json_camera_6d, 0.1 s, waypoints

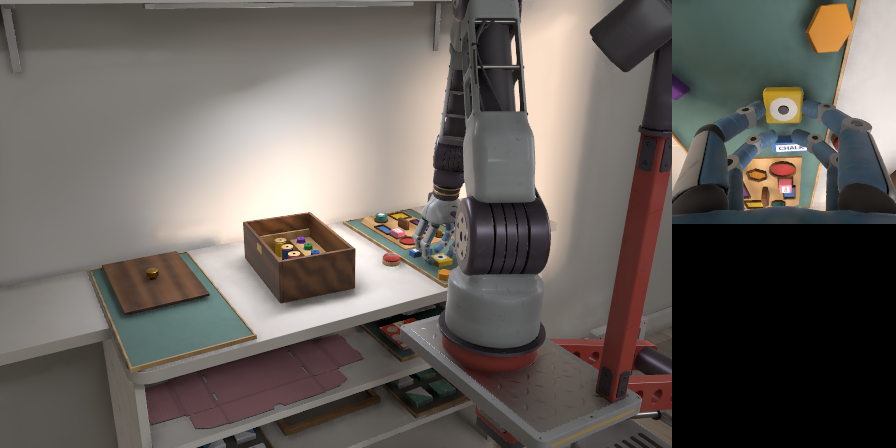R 236 68 1453, -7 88 47, -89 16 -43, 37, tips 19 -26 147, 18 26 146, -18 16 143, -18 -16 143. Base. Camera 601, 0 -94 -35
{"arm": {"position": [0.236, 0.068, 1.453], "rotation": [0.457, 0.442, -0.772, -0.887, 0.163, -0.432], "gripper": 0.037, "thumb": [0.019, -0.026, 0.147], "index": [0.018, 0.026, 0.146], "middle": [-0.018, 0.016, 0.143], "ring": [-0.018, -0.016, 0.143]}, "base": [0.000, 0.000, 0.000]}

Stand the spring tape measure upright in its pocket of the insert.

{"arm": {"position": [0.236, 0.046, 1.455], "rotation": [0.448, 0.443, -0.777, -0.891, 0.154, -0.426], "gripper": 0.022, "thumb": [0.019, -0.015, 0.144], "index": [0.018, 0.010, 0.142], "middle": [-0.018, 0.014, 0.143], "ring": [-0.018, -0.014, 0.143]}, "base": [0.000, 0.000, -0.001]}
